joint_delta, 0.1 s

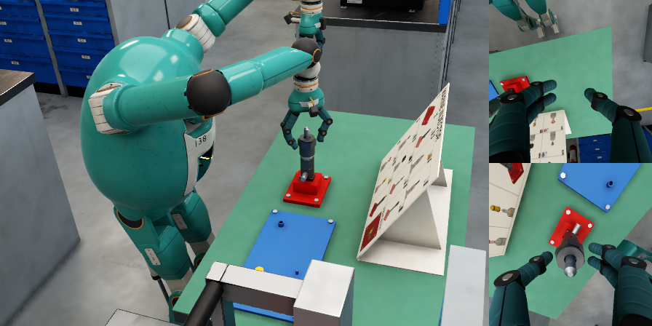R joints 114 44 -86 92 -70 85 37, 452 -43 1066, 1 -1 -100, -84 -54 0, 53, tips 0 -36 145, 12 35 146, -12 34 146. L joints 122 78 -88 109 -60 94 130, 394 232 1155, 0 -1 -100, 25 97 -1, 42, tips 0 30 146, 12 -29 147, -12 -30 147. Torso joints 483. Base. Camera 787 -1260 1849, -32 76 -56, 94 34 -7

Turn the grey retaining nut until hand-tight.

R484496521498484514236501t500500500i500500500m500500500 L498499499499500499499500t500500500i500500500m500500500 B500500500
